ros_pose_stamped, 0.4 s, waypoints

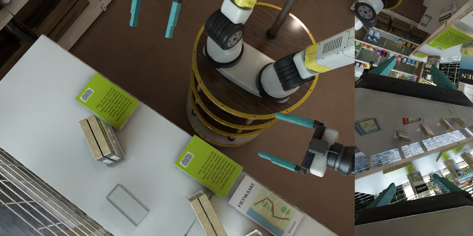R 354 -280 183, 77 25 -58, -15 97 21, 110. L 429 170 184, 11 -88 -47, 98 16 -7, 102. Camera 680 49 939, -19 -14 -97, -57 82 -1
right_pose: {position: {x: 0.3543, y: -0.2795, z: 0.1832}, orientation: {x: -0.023, y: 0.890, z: 0.127, w: 0.438}}
right_gripper: {position: 0.1100}
left_pose: {position: {x: 0.4286, y: 0.1704, z: 0.1842}, orientation: {x: 0.541, y: 0.665, z: -0.355, w: 0.373}}
left_gripper: {position: 0.1020}

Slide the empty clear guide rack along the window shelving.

right_pose: {position: {x: 0.3546, y: -0.2801, z: 0.1830}, orientation: {x: -0.022, y: 0.889, z: 0.127, w: 0.439}}
left_pose: {position: {x: 0.4926, y: 0.1268, z: 0.1694}, orientation: {x: 0.669, y: 0.594, z: -0.189, w: 0.405}}
left_gripper: {position: 0.0359}
